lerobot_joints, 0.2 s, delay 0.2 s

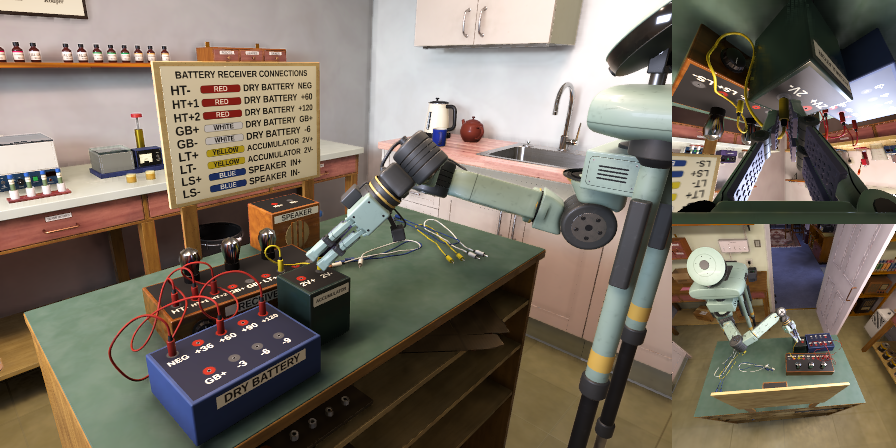R joints -23 100 -71 99 61 -97 73, 482 583 151, 48 48 -73, -70 71 1, 10. Torso joints 606. Base. Camera -72 1071 482, 68 -64 -35, -68 -73 1
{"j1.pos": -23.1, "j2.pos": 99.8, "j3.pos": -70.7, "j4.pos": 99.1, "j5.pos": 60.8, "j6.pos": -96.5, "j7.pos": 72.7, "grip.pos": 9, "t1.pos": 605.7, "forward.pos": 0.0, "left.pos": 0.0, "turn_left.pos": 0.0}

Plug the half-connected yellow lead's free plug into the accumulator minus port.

{"j1.pos": -23.3, "j2.pos": 98.4, "j3.pos": -71.8, "j4.pos": 98.7, "j5.pos": 60.9, "j6.pos": -96.2, "j7.pos": 72.5, "grip.pos": 1, "t1.pos": 605.0, "forward.pos": 0.0, "left.pos": 0.0, "turn_left.pos": 0.0}
